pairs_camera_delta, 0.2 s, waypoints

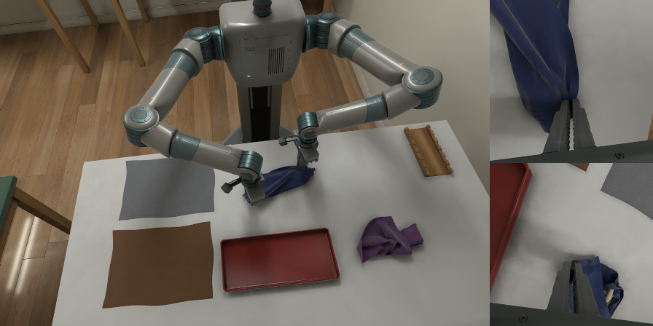R 28 138 1117, 6 51 86, -36 -79 49, 7. L 222 10 1213, 6 51 86, -31 -81 50, 6. Base. Camera 1934, -6 -51 -86

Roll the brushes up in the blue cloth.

R: position x=+0 y=+0 z=+0 grip=-3 | L: position x=+2 y=+5 z=+2 rotation rx=+0.2 ry=+0.0 rz=+0.2 grip=+1 | base forward=+0 left=+0 turn_left=+0.0
